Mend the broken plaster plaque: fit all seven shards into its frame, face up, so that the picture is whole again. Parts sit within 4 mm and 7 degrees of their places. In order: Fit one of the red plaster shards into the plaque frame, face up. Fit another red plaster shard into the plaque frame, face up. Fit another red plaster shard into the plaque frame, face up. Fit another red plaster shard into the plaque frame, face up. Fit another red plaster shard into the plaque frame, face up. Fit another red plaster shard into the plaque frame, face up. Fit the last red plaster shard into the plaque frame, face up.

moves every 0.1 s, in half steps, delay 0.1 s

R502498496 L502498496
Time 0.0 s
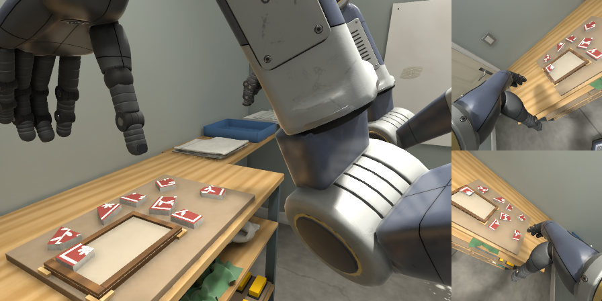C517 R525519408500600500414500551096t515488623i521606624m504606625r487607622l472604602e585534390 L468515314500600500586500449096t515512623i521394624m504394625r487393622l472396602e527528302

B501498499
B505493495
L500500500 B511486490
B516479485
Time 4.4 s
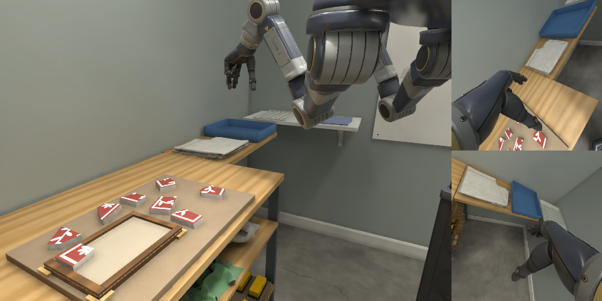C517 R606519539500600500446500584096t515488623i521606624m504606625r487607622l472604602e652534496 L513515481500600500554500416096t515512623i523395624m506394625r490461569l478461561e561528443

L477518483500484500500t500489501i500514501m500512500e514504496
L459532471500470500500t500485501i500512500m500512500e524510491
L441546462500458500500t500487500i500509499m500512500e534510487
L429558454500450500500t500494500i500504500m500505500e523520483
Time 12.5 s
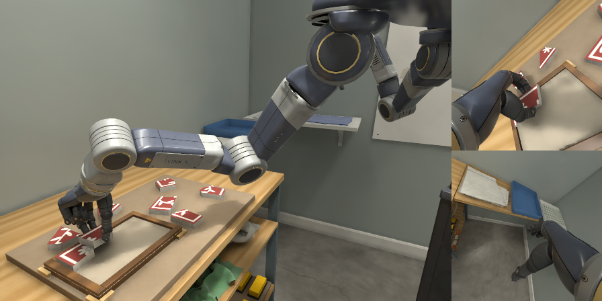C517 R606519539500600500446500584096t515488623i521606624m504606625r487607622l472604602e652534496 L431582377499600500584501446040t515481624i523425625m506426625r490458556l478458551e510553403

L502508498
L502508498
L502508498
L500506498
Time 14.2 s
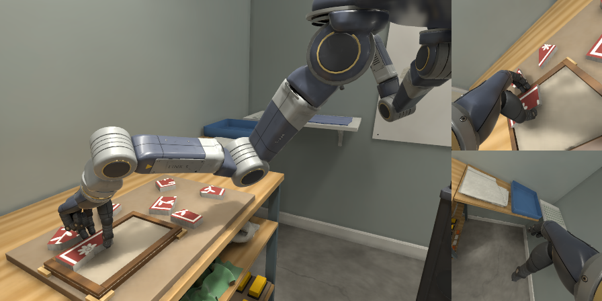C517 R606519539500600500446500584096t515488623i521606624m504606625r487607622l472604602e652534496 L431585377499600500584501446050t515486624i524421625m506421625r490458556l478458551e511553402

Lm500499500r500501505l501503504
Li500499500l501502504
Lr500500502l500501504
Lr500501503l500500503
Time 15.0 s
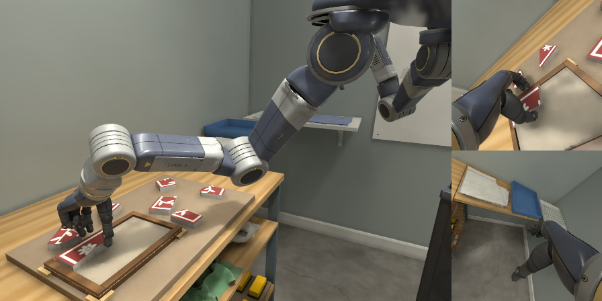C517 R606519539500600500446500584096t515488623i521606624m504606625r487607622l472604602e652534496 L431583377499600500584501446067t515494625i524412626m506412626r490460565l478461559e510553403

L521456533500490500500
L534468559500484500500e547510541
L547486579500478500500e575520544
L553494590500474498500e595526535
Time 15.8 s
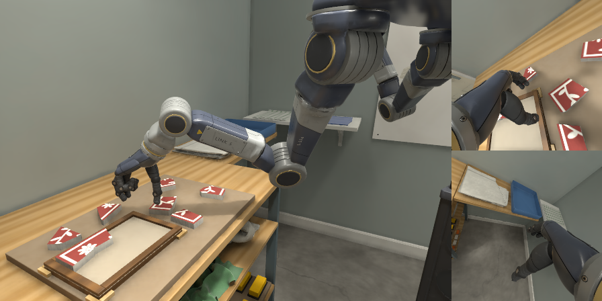C517 R606519539500600500446500584096t515488623i521606624m504606625r487607622l472604602e652534496 L449577410499600500597501477071t515497624i524410625m506410625r490460566l478461559e542560413

L540522571502480498500
L528524549502486498500
L517520527500492500500
L508512512
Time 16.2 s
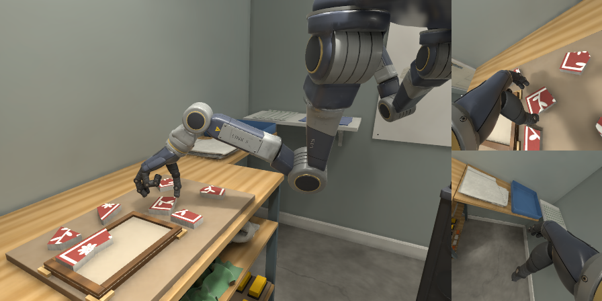C517 R606519539500600500446500584096t515488623i521606624m504606625r487607622l472604602e652534496 L456581421500600500599500487071t515497624i524410625m506410625r490460566l478461559e551562411

hold
hold
hold
L500510498
L500522498502500498500
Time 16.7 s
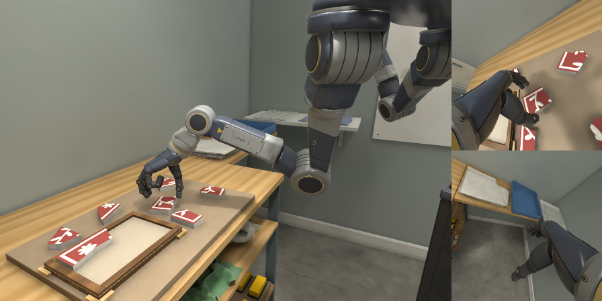C517 R606519539500600500446500584096t515488623i521606624m504606625r487607622l472604602e652534496 L456582422499600500599500488071t515497624i524410625m506410625r490460566l478461559e552563409

L500528498
L500526496500500500500
L500516496
L500508500
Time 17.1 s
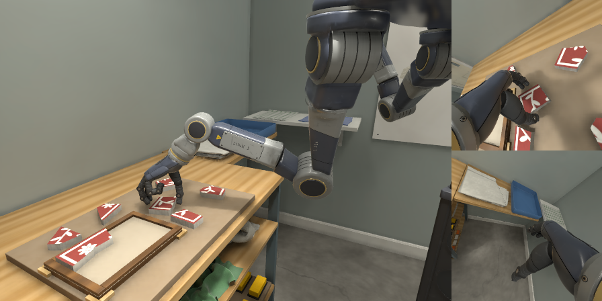C517 R606519539500600500446500584096t515488623i521606624m504606625r487607622l472604602e652534496 L456588422500600500599500488071t515497624i524410625m506410625r490460566l478461559e553564406

hold
hold
L502500496
hold
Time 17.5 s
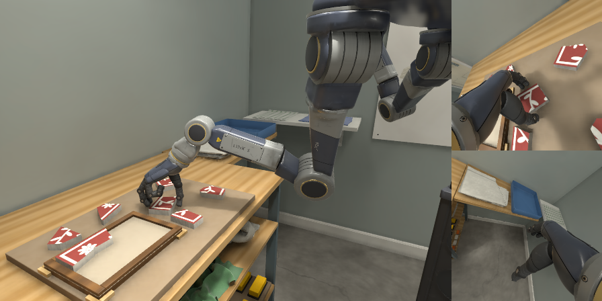C517 R606519539500600500446500584096t515488623i521606624m504606625r487607622l472604602e652534496 L456589422500600500599500488071t515497624i524410625m506410625r490460566l478461559e554564406

Lt500496500i500504500m500504500
Lt500488500i500512500m500512500
Lt500488500m500512500
Lt500489500i500511500m500511500
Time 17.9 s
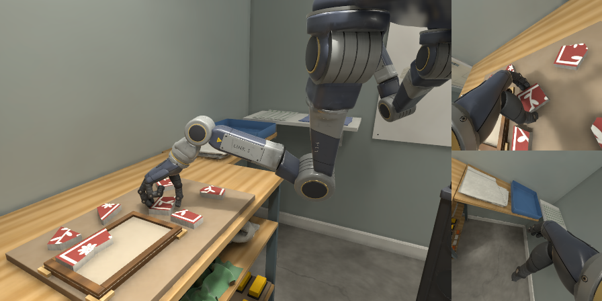C517 R606519539500600500446500584096t515488623i521606624m504606625r487607622l472604602e652534496 L456589422500600500599500488057t515490625i524418626m506418626r490460566l478461559e554564405

Lt500502500i500501500m500499500
Lt501495500i499502500m500503499r500500499
Lt501487499i499505499m500506498r500500497l501500498
Lt501481498i499508499m500509498
Lt501483498r500500497l501499497
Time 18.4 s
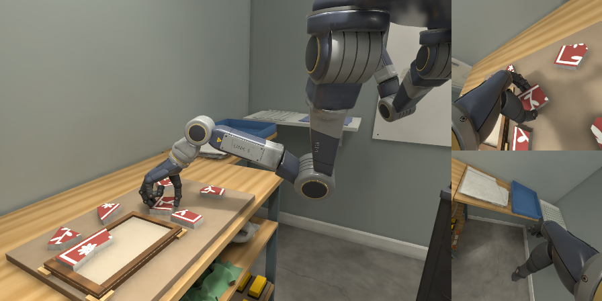C517 R606519539500600500446500584096t515488623i521606624m504606625r487607622l472604602e652534496 L456589422500600500599500488051t515487625i523422625m507421625r490460564l479461557e554564406

Lt501482497i500509499m500510498r500500497
Ll501500498
Lr500500497l500500498
Li499509499m499510498l500500498
L500496498
L500486498r500499497l500499498
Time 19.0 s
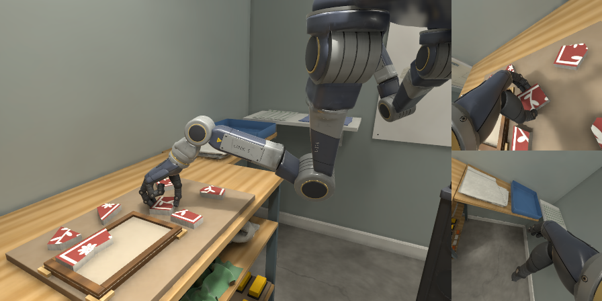C517 R606519539500600500446500584096t515488623i521606624m504606625r487607622l472604602e652534496 L456589422500600500599500488050t515487624i524422625m506421625r490460560l479460554e554564406

L500474496500498500500
L495462480500490500500e491486530
L491454458500478500500r500499499l500499498e485482538
L484456428500462500500e479480539
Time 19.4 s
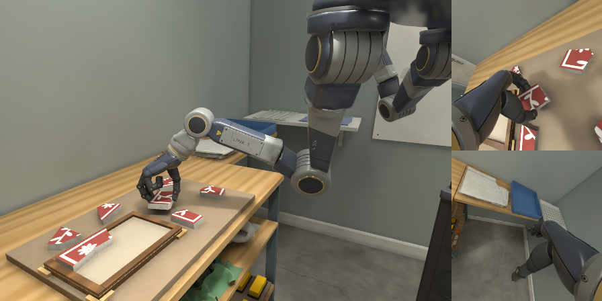C517 R606519539500600500446500584096t515488623i521606624m504606625r487607622l472604602e652534496 L455581418500600500600500496050t515487624i524422625m506421625r490459557l478459552e551562411

L479462407498448500500e471480537
L475478395498442502500r500499499e465482531
L472492389498440502500
L472500387498438502500
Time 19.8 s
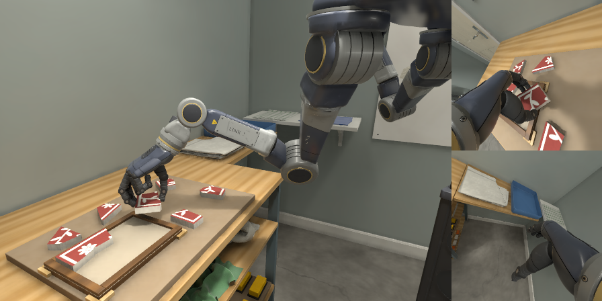C517 R606519539500600500446500584096t515488623i521606624m504606625r487607622l472604602e652534496 L450576396500600499593501538050t515487624i524422625m506421625r490458556l478458551e544558418

L472500387498436502500
L474500387498436502500
L474500389498438502500
L477506401498446502500
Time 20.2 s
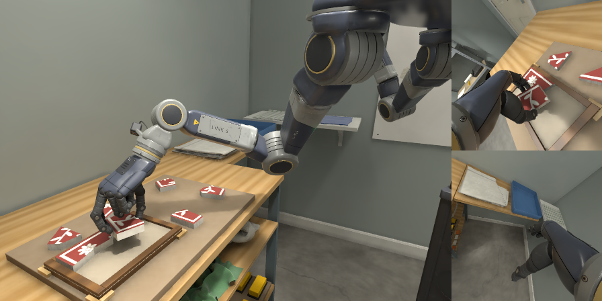C517 R606519539500600500446500584096t515488623i521606624m504606625r487607622l472604602e652534496 L444576372499600498565502576050t515487624i524422625m506421625r490458556l478458551e529552421

L479512417498454502500
L486518440498468502500
L493518464498482502500
L497510484500492502500
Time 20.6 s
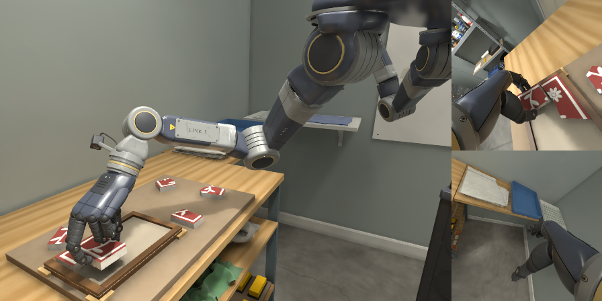C517 R606519539500600500446500584096t515488623i521606624m504606625r487607622l472604602e652534496 L441580358499600497543503590050t515487624i524422625m506421625r490458556l478458551e520550419

hold
hold
Lt500482497m500509498r499499499
hold
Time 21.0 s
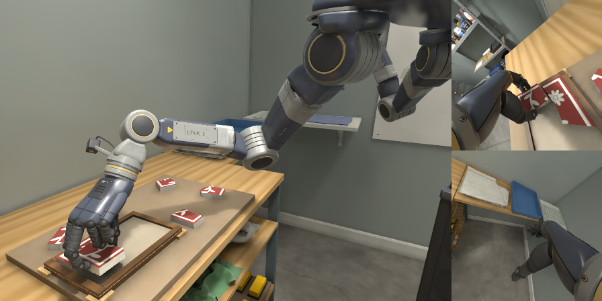C517 R606519539500600500446500584096t515488623i521606624m504606625r487607622l472604602e652534496 L441580358499600497542503591050t515487624i524422625m506421625r490458556l478458551e520550418

L502504498
L502508498498502500500
L500508498
L500508498
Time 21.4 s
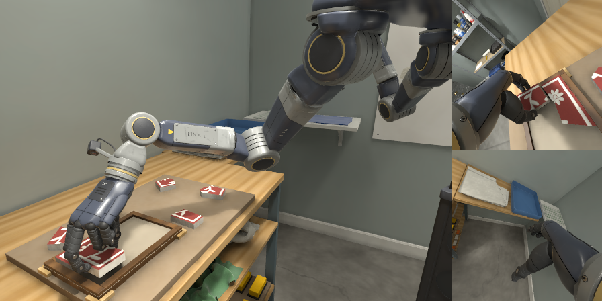C517 R606519539500600500446500584096t515488623i521606624m504606625r487607622l472604602e652534496 L440582358499600496543504590050t514487624i524422625m506421625r489457556l478458551e521550418

L502508498500500502500
L502510498
L500508498
L500508498
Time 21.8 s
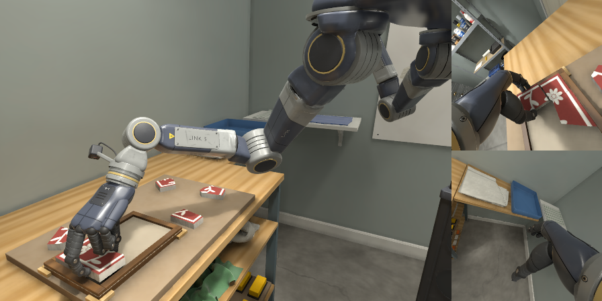C517 R606519539500600500446500584096t515488623i521606624m504606625r487607622l472604602e652534496 L440584358498600496543504590050t514487624i524422625m506421625r489457556l478458551e522551417

L500508498
L502508498e500496504
L502504498
hold
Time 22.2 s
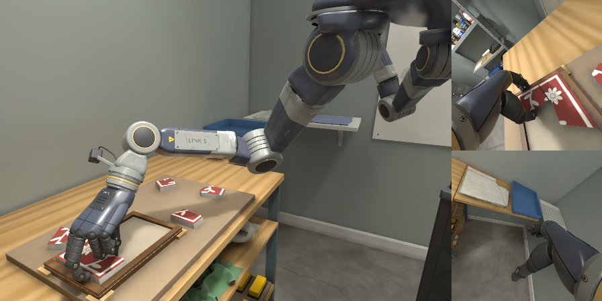C517 R606519539500600500446500584096t515488623i521606624m504606625r487607622l472604602e652534496 L440585357498600496543504590050t514487624i524422625m506421625r489457556l478458551e522551418

hold
Lt501486499i499506499m500507499
Lt500495500i500502500m500502500
Lt500501500i500499500m500499500
Lt500502500i500498500m500498500
Lt500503500i500497500m500497500
Lt500503500i500496500m500497500
Li500496500m500497500r500500501
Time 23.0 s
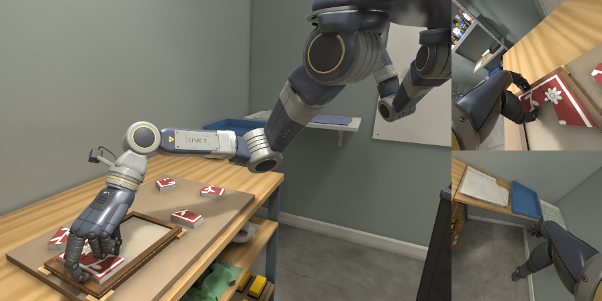C517 R606519539500600500446500584096t515488623i521606624m504606625r487607622l472604602e652534496 L440585357498600496543504590058t514491624i524418626m507418626r489457556l478458551e522551418

Lt501500500r500501502l500501501
Lr500502506l501502505
Lr500501504l501503505
Lr500501506l501501506
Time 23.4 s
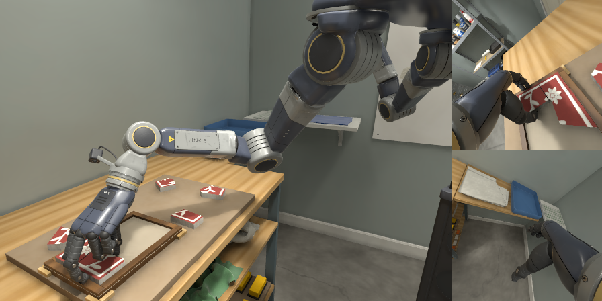C517 R606519539500600500446500584096t515488623i521606624m504606625r487607622l472604602e652534496 L440585357498600496543504590060t515491624i524416625m507416626r490459559l478460553e522551418

Lr500501505
hold
Lt500504500i500496500m500496500l500500502
L500488498t500506500i500494500m500494500r500500501
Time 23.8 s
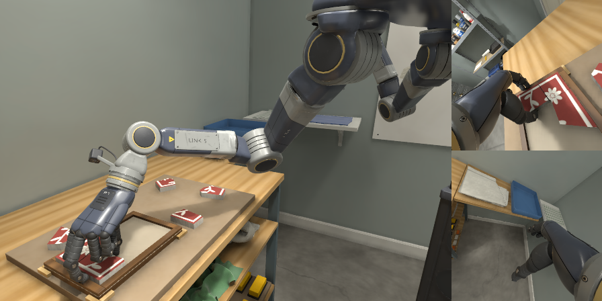C517 R606519539500600500446500584096t515488623i521606624m504606625r487607622l472604602e652534496 L440585357498600496543504590061t515491624i524415626m507415626r490460565l479460558e522551418

L498476500t500505500
L486462510500498500500
L471456523500494498500
L447468542502490498500
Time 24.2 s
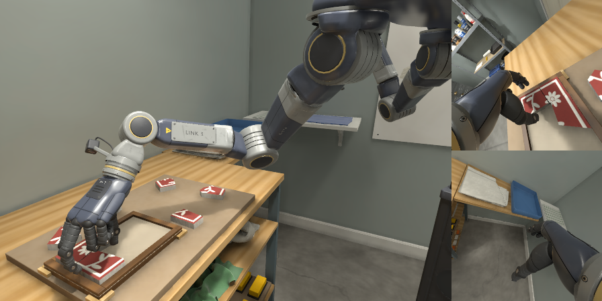C517 R606519539500600500446500584096t515488623i521606624m504606625r487607622l472604602e652534496 L438579359498600496542504591071t515496624i524410626m507410626r490460566l478461559e520549419

L428486556504488500500
L418500565504486500500
L416506567502486498500
L426514560502488498500
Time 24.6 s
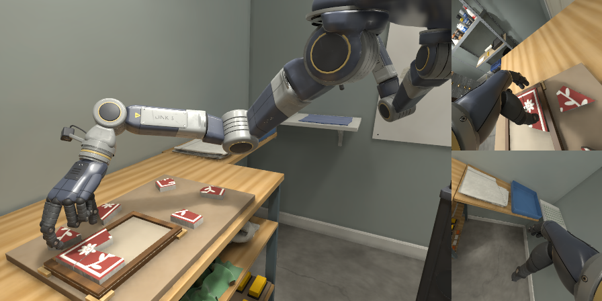C517 R606519539500600500446500584096t515488623i521606624m504606625r487607622l472604602e652534496 L420577374500600498532502595071t515496624i524410625m507410626r490460566l478461559e504537419

L438520552502490500500
L457522535502492502500
L477520521
L492512508502498500500
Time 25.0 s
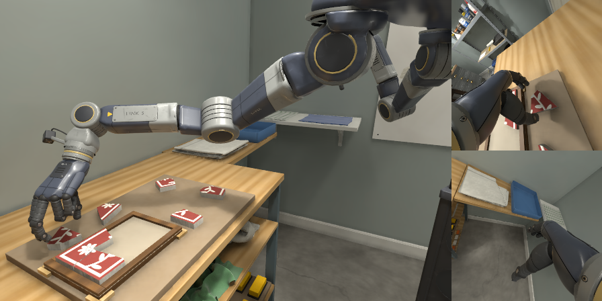C517 R606519539500600500446500584096t515488623i521606624m504606625r487607622l472604602e652534496 L409582382500600499526501597071t515496624i524410625m507410626r490460566l478461559e496530414

L500502502502500500500
hold
hold
hold
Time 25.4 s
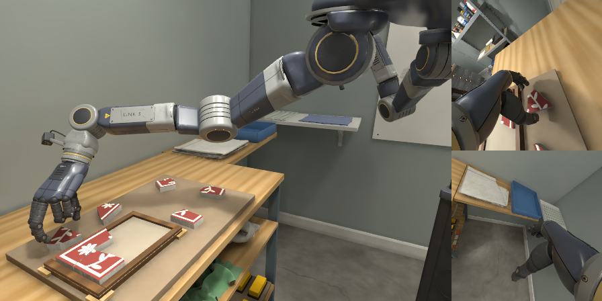C517 R606519539500600500446500584096t515488623i521606624m504606625r487607622l472604602e652534496 L409582383500600500526500597071t515496624i524410625m507410626r490460566l478461559e495530414

hold
L502510498
L502522498
L502526498
L502524498
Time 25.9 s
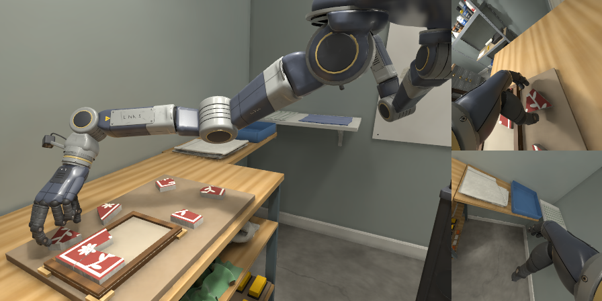C517 R606519539500600500446500584096t515488623i521606624m504606625r487607622l472604602e652534496 L409585383500600500526500597071t515496624i524410625m507410626r490460566l478461559e495531413

L502516498
L502508498
hold
hold
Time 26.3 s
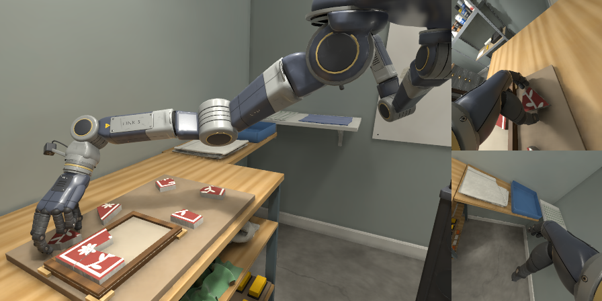C517 R606519539500600500446500584096t515488623i521606624m504606625r487607622l472604602e652534496 L409589383500600500526500597071t515496624i524410625m507410626r490460566l478461559e495532412

L502498500
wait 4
L502496500
hold
hold
hold
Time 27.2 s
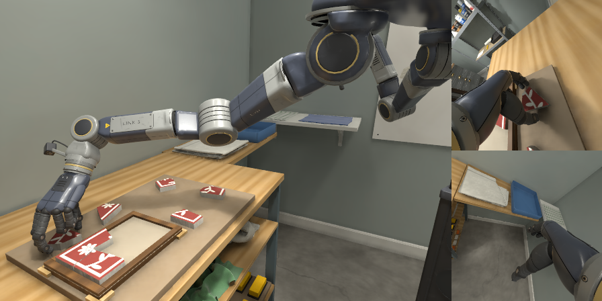C517 R606519539500600500446500584096t515488623i521606624m504606625r487607622l472604602e652534496 L409589383500600500526500597071t515496624i524410625m507410626r490460566l478461559e495532412

Lt500491500i500508500m500508500
Lt500487500i500511500m500512500
Lt500488500i500511500m500512500
Lt500494500i500507500
Li500502500m500500499
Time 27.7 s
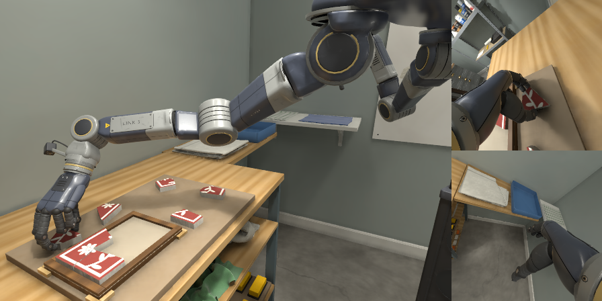C517 R606519539500600500446500584096t515488623i521606624m504606625r487607622l472604602e652534496 L409589383500600500526500597050t515486625i524419626m507422626r490460566l478461559e495532412

Lt501490499i499504500m499502499r500500497l501500498
Lt501483498i499507499m499505498
Lt501485498i499508499r500500497l501500497
Lt502483497i499512498m500508498r500500497
